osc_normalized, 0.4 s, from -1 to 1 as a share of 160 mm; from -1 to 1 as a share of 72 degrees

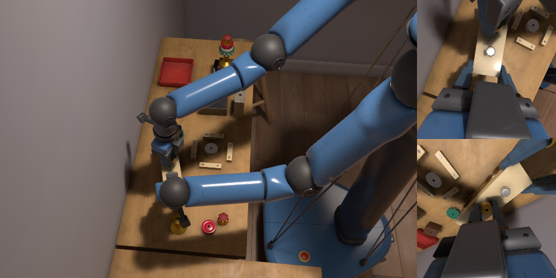R 599 94 120, 0 0 -100, 40 92 0, 26. L 580 182 97, 12 -52 -85, -98 -22 0, 55. Base. Camera 450 777 1204, 3 -57 -82, -100 -5 0

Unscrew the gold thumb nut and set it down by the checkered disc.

[0.000, 0.000, 0.000, 0.000, 0.000, 0.000, 0.19, 0.000, 0.000, 0.000, 0.000, 0.000, 0.000, 0.03, 0.000, 0.000, 0.000]
